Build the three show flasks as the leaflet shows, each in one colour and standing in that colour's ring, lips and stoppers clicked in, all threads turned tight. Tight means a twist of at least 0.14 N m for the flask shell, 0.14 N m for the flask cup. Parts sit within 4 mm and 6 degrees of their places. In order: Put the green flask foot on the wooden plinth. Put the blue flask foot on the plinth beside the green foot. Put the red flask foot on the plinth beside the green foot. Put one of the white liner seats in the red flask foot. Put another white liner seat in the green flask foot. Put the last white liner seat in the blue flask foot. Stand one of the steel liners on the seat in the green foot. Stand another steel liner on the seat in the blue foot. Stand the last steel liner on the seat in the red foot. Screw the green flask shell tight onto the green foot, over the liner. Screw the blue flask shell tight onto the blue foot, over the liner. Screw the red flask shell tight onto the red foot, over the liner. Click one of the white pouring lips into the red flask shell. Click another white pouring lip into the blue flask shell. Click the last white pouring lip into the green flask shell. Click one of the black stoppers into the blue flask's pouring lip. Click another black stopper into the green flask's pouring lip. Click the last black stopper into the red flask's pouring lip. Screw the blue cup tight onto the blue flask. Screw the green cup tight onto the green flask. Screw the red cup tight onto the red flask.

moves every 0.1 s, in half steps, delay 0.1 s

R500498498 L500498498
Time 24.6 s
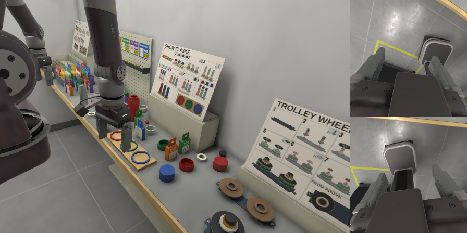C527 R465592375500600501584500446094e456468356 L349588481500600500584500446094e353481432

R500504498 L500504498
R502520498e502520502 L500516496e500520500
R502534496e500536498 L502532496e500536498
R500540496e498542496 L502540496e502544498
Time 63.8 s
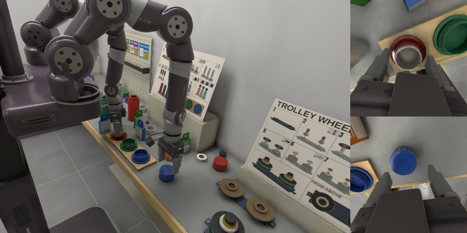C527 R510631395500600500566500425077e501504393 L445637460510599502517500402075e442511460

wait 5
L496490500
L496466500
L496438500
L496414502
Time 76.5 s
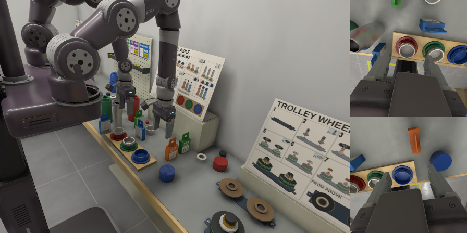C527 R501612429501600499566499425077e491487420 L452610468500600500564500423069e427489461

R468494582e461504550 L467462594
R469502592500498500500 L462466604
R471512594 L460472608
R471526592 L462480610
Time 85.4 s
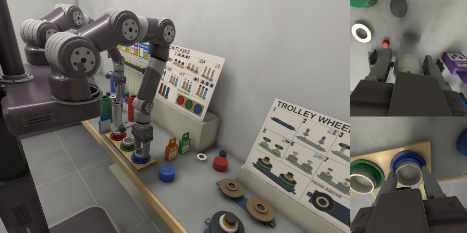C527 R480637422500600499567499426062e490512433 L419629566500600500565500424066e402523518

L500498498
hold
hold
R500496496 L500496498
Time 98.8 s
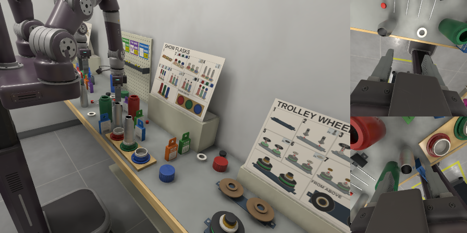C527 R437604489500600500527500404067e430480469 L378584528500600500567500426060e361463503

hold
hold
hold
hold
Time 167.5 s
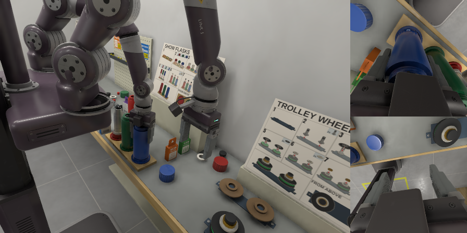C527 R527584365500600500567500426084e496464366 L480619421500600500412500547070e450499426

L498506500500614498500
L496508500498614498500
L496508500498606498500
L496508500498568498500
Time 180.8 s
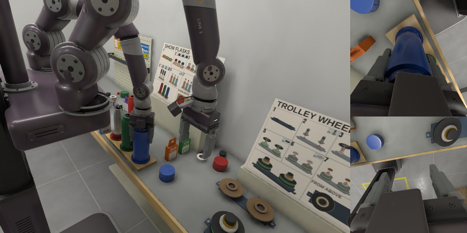C527 R526583364500600500567500426084e496464366 L480621421500600500400500503072e451500426

L500498500500456498500
L496498500500414498500
L496498500500390498500
L496494500500394500500
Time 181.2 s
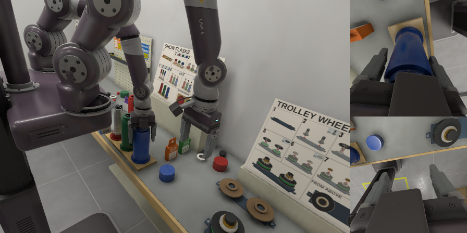C527 R527583365500600500567501426084e495464366 L480621421500600500407500462084e451500426

L498470500500432500500
L498440502500474500500
L494414508500494502500
L491402517500494502500
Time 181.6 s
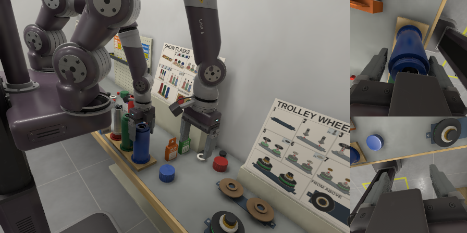C527 R527583365500600500567501426084e495464366 L480613421500600500431500428084e449495426

L484416533500490500500
L477436553500482500500
L470456576500474502500
L463466594500466502500
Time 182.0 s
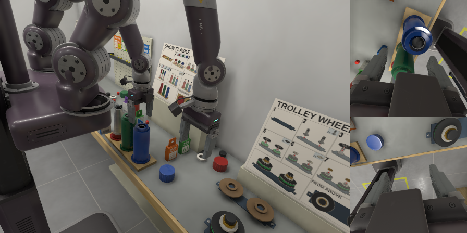C527 R527583365500600500567501426084e495464366 L476596429501600500439500421084e440481432

L458472602500464502500
L458476604502462502500
L458478606502462502500
L458478606502462500500
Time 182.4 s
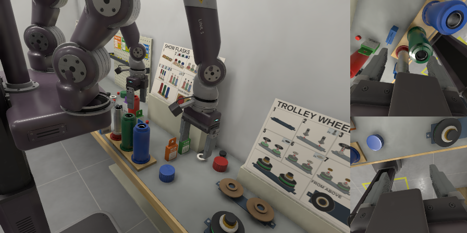C527 R527583365500600500567501426084e495464366 L469591451500600499462499407084e433475444

L456478607502462500500
L456480607502462502500
L458480606502462502500
L460480604502462502500
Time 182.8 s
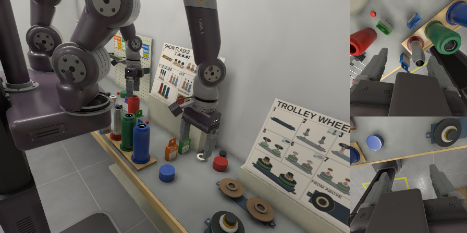C527 R527583365500600500567501426084e495464366 L460586473501600499489499401084e426471455

L465484586502468502500
L471490564502478500500
L484494535502488500500
L493498512
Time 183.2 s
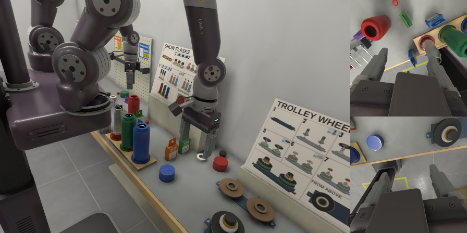C527 R527583365500600500567500426084e495464366 L454584489501600499510499400084e421471464

hold
hold
B500501500
B500508500
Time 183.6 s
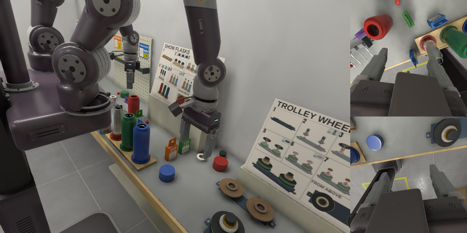C527 R527583365500600500567501426084e495464366 L454584489500600500511499401084e421471464

B500521500
L492500504500500500500 B500537499
L488500509 B500549499
B501557499
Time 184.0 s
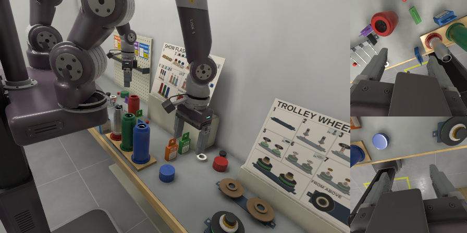C527 R520584372499600501567501426084e490464372 L448584497500600500510500401084e415471470

B501560499
B500558499
B500551499
B500540499
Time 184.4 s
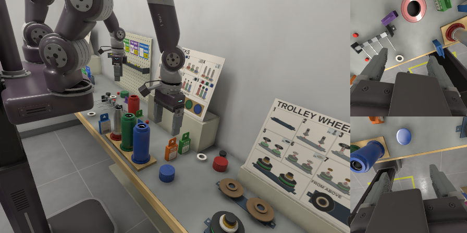C527 R503583391500600500567500426084e474464389 L430584516500600500510500401084e400471488

B500526500
hold
hold
hold
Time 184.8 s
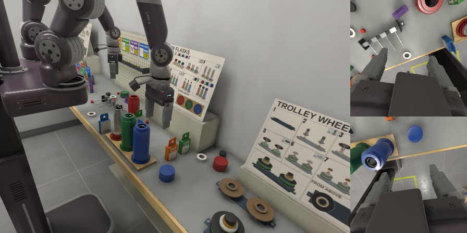C527 R496583398500600500567500426084e466464398 L424584523500600499510499401084e392471497

hold
hold
hold
hold
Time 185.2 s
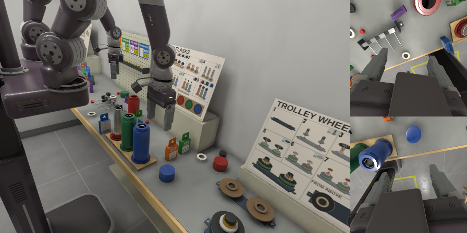C527 R497584397500600500567501426084e466464398 L425584522500600500510500401084e392471497

hold
hold
R489502523500490500506 L489514521500500500484
R477504553500480500500 L479534549500498500500
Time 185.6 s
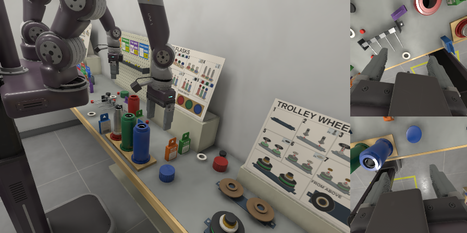C527 R497584397500600500567500426084e466464398 L425584523500600500510500400084e392471497

R466508582500470500500 L470552574
R461512596500466500500 L467562586500498500500
R460514602500464500500 L465564590502496500500
R459516600502462500500 L465564588
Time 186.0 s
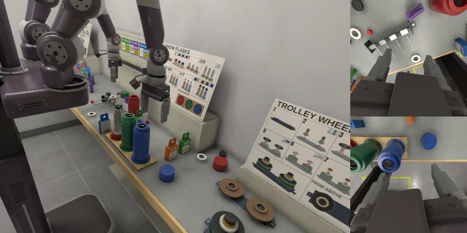C527 R491586415500600499582500442090e465464408 L419595538500600499512499401068e393479508

R459516598502462500500 L465564588502496500500
R459516598502462500500 L465564588
R459514600502462502500 L465564588
R460514602502462502500 L465566590504498500500
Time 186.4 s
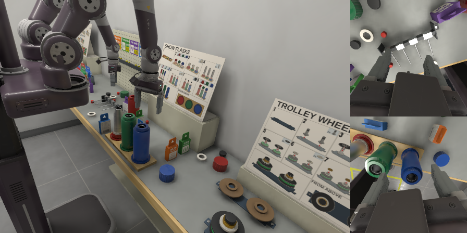C527 R483590436500600499594499467090e463466423 L412609556500600498514498401068e392492523

R462516602504462502500 L467564590504496498500
R462516602504462500500 L467564588
R461516600502462500500 L467564588504496500500
R461516600502462502500 L467562586
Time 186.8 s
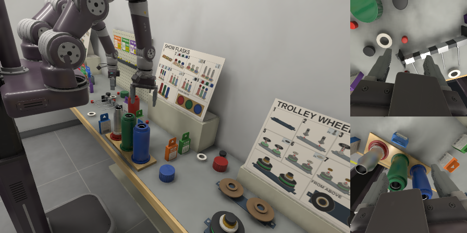C527 R475593458501600499600499494090e458470437 L406623575500600499516499401068e388508535

R463516600502462502500 L472552570
R463516600502462502500 L481538551502498500500
R461516600504462502500 L489520527
R461514600504464502500
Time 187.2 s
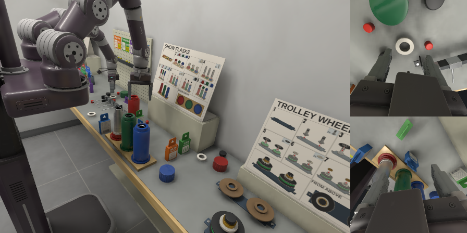C527 R467597479500600498598500521090e452476450 L400633589500600499518499402068e384526542

R463514600502462502500
R463516600502462500500
R463516600504462500500 L500498498502500500500
R463516596502464502500
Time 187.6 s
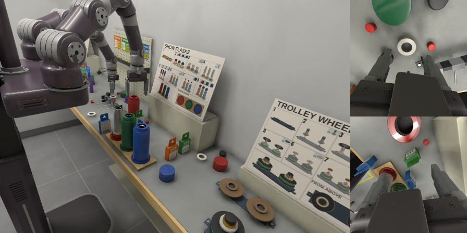C527 R460600500500600499588500547090e445485461 L400634589500600500518500402068e383527543

R470514578502470502500 L500496498
R479510557504478500500
R488504529
R496500508502496500500
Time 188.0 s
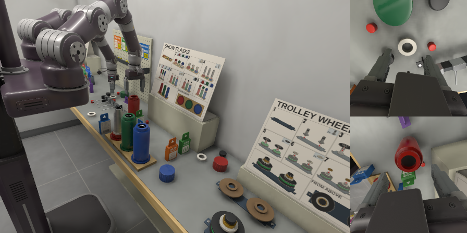C527 R454603516500600499578500563090e441494469 L400634590500600500518500402068e384527543

hold
R500498498
hold
L500498498
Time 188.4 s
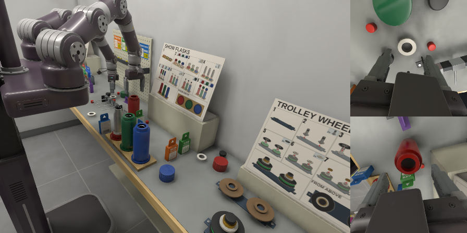C527 R454603516500600500577500564090e440495470 L400633589500600500518500402068e384527543

L502498496
hold
L502496496
hold
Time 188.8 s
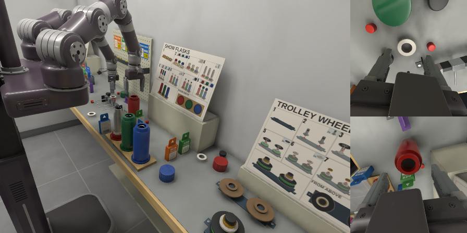C527 R454603516500600500577500564090e440495470 L401634589500600500518500402068e384527543

hold
hold
R500526498
R498556500
R496584502
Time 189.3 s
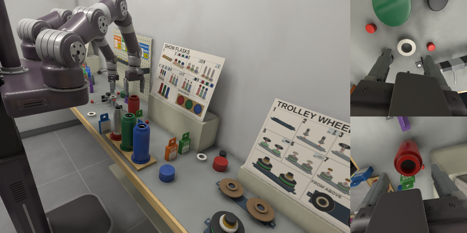C527 R454606516500600500577500564090e440497470 L401633589500600500518500402068e384527543

R494594502
R496584500
R498562500
R498532498
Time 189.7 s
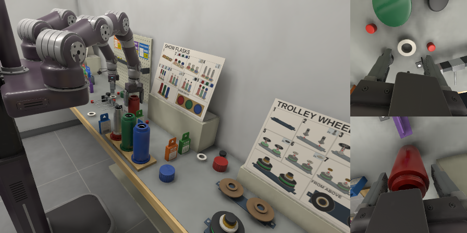C527 R453624518500600499577501564090e441511475 L401634589500600500518500402068e384527543

hold
R500500496
hold
hold
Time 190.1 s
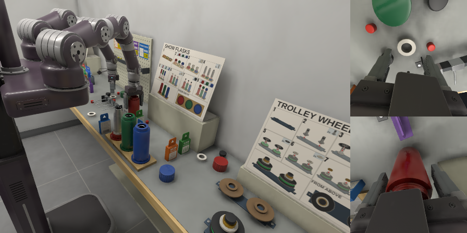C527 R453627517500600500577500564090e441515476 L401633589500600500518500402068e384527543

R500498498
R500498498500500500467
hold
hold
hold
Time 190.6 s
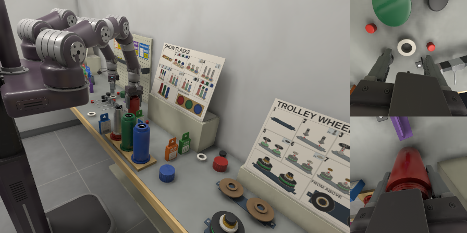C527 R453627518500600500577500564070e441515476 L401633589500600500518500402068e384527543

R500482492
R497456486500496500500
R496428470500492500500
R493412450500486502500
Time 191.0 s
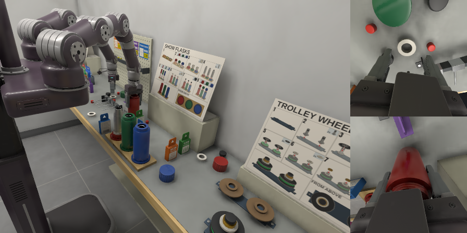C527 R453623517500600500577500564070e441511475 L401634589500600500518500402068e384527543

R490404432500480502500
R490406424498476500500
R490410420498474500500
R488414419498474500500
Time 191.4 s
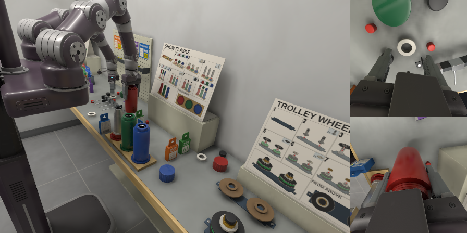C527 R451605505500600501567499574070e440490466 L401633589500600500518500402068e384527543

R488414419498474500500
R489416416498474500500
R489420412498474502500
R487426409498472502500
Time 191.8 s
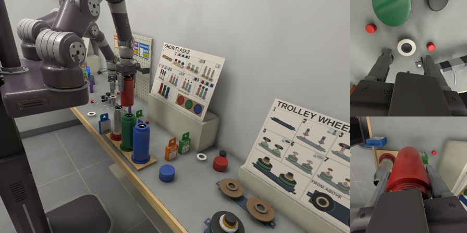C527 R449587488500600501553499585070e437471451 L401634589500600500518500402068e384527543

R487438407496470500500
R487458405496470500500
R487484417498474500500
R490510434498480500500
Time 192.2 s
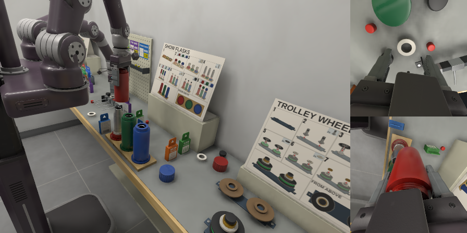C527 R446575470500600501534499594070e433459434 L401633589500600500518500402068e384527543

R496518458498464500500
R499510480500430500500
R500500492500404502500
R498498496500394502500
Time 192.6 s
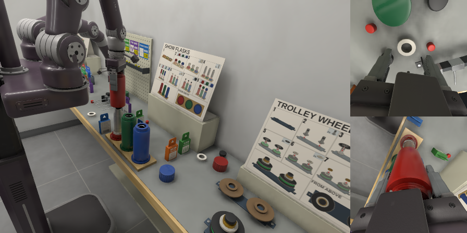C527 R445578460500600500504500600070e433458431 L401634589500600500518500402068e384527543

R500498496502394500500
R500498498502394500500
R500498498502418502500
R500498498500458502500
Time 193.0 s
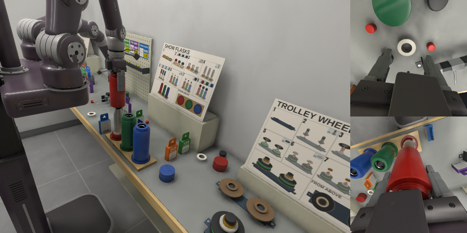C527 R445578460500600500433500574070e433458431 L401633589500600500518500402068e384527543

hold
R500498496
hold
hold
hold
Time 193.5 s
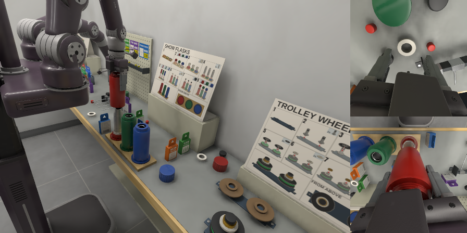C527 R445577460500600499420500561070e433458431 L401633589500600500518500402068e384527543

R500498496
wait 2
R498520498
R498546500502498498500
R498564500
R498574498500500500500
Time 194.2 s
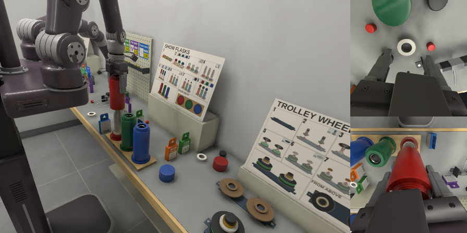C527 R445582460500600500420500560070e435461435 L401633589500600500518500402068e384527543

R500578496
R500580496
R500578496
R500578496
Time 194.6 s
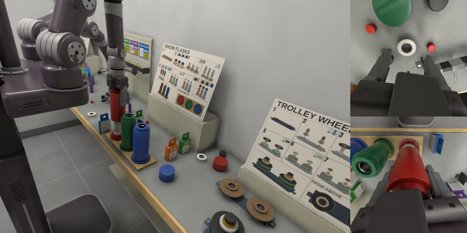C527 R445599461500600499420500560070e440473449 L401634589500600500518500402068e384527543

R500568496
R498556496
R498538496
R500526496
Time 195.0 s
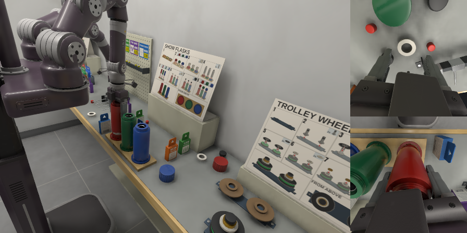C527 R445614461500600499420500560070e444487459 L401634589500600500518500402068e384527543

R500514496
hold
hold
hold
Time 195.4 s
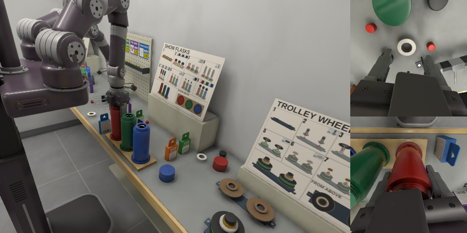C527 R444617461500600501420500560070e445490461 L400633589500600500518500402068e384527543

R500504496498524500500
R500504496498568500500
R500506496498602500500
R500506496500612500500
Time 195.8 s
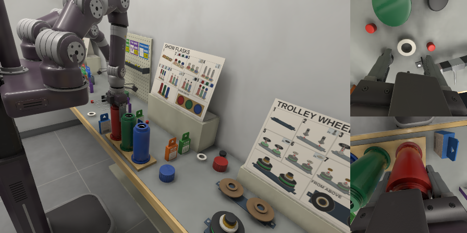C527 R444617461500600500435500576070e445490461 L401634589500600500518500402068e384527543

R500506496500614500500
R502506496498614500500
R502506496498616500500
R500506496498616498500
